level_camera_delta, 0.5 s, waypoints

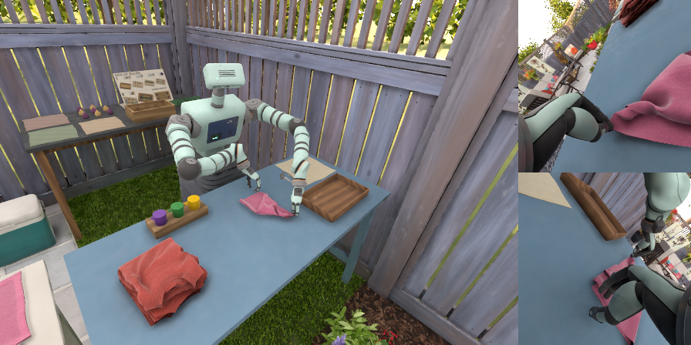R 3 747 1049, 0 100 0, 82 0 -58, 25, tips 12 20 104, 18 58 105, 3 58 105. L 186 743 867, 0 100 -3, 8 3 100, 0, tips 9 -45 100, 15 -40 103, 2 -46 106. Base. Camera 775, 2 53 85, 100 -4 0

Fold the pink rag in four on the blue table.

R505511507499516500501t499500500i500500500m500500500 Lt506489494i501509495m502509495
